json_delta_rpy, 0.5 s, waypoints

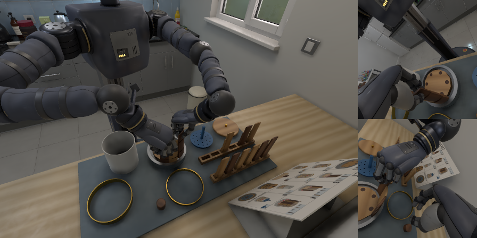R 551 -181 1102, 0 0 -100, 77 64 0, 18, tips 15 31 125, 24 63 126, 7 63 125, -10 40 66, -21 39 60. L 522 -57 1063, -3 -18 -98, 99 16 -6, 3, tips 15 -37 124, 24 -54 126, 6 -55 126, -10 -43 56, -22 -41 51. Base. Camera 802 -388 1530, -50 55 -67, 72 70 5

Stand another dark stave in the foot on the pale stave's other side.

{"right": {"position": {"x": -0.1, "y": -0.6, "z": -0.2}, "thumb": {"thumb_x": 0.0, "thumb_y": 0.2, "thumb_z": 0.0}, "index": {"index_x": 0.0, "index_y": -0.6, "index_z": 0.0}, "middle": {"middle_x": 0.0, "middle_y": 0.1, "middle_z": 0.0}, "little": {"little_x": -0.1, "little_y": 0.3, "little_z": -0.4}}, "left": {"position": {"x": -3.3, "y": -1.1, "z": -4.8}, "rotation": {"roll": -0.5, "pitch": 0.1, "yaw": -0.1}, "grip": 0.00, "thumb": {"thumb_x": 1.2, "thumb_y": -8.8, "thumb_z": -3.1}, "index": {"index_x": -1.3, "index_y": 5.0, "index_z": -1.5}, "middle": {"middle_x": -0.4, "middle_y": 4.8, "middle_z": -2.1}, "ring": {"ring_x": -0.1, "ring_y": -0.3, "ring_z": -0.1}, "little": {"little_x": 0.8, "little_y": 0.8, "little_z": 0.4}}, "base": {"forward": 0.1, "left": 0.0, "turn_left": 0.0}}
